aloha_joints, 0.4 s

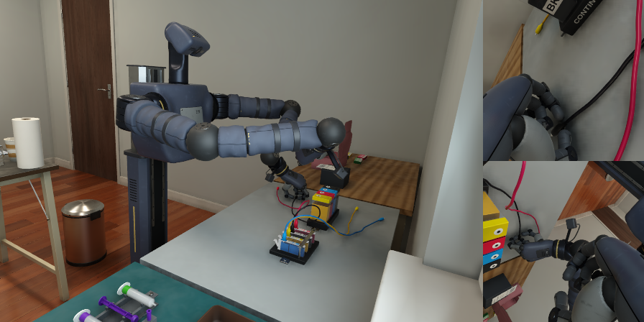R joints 83 15 -72 52 -45 94 -11, 579 45 239, 3 97 -23, -85 -10 -51, 6, tips 18 32 107, 18 63 108, 6 44 75, -10 40 66, -21 39 59. L joints 91 44 -126 125 34 -90 102, 449 263 -2, -6 37 -93, -97 -25 -4, 5, tips 17 -33 106, 18 -61 107, 6 -44 74, -10 -41 66, -21 -39 60. Torso joints 602. Base. Camera 858 -922 469, -48 84 -25, 86 51 6
[1.592, 0.775, -2.203, 2.179, 0.596, -1.577, 1.785, 0.05, 0.017, -0.033, 0.106, 0.018, -0.061, 0.107, 0.006, -0.044, 0.074, -0.010, -0.041, 0.066, -0.021, -0.039, 0.060, 1.447, 0.257, -1.250, 0.902, -0.784, 1.641, -0.186, 0.07, 0.018, 0.032, 0.107, 0.018, 0.063, 0.108, 0.006, 0.044, 0.075, -0.010, 0.040, 0.066, -0.021, 0.039, 0.059, 0.602, 0.000, 0.000, 0.000]

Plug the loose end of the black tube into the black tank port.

[1.587, 0.776, -2.205, 2.175, 0.593, -1.572, 1.783, 0.00, 0.017, -0.037, 0.107, 0.018, -0.057, 0.108, 0.006, -0.044, 0.074, -0.010, -0.041, 0.066, -0.021, -0.039, 0.059, 1.449, 0.253, -1.250, 0.895, -0.783, 1.643, -0.187, 0.07, 0.018, 0.032, 0.107, 0.018, 0.063, 0.108, 0.006, 0.044, 0.075, -0.010, 0.040, 0.066, -0.021, 0.039, 0.059, 0.602, 0.000, 0.000, 0.000]
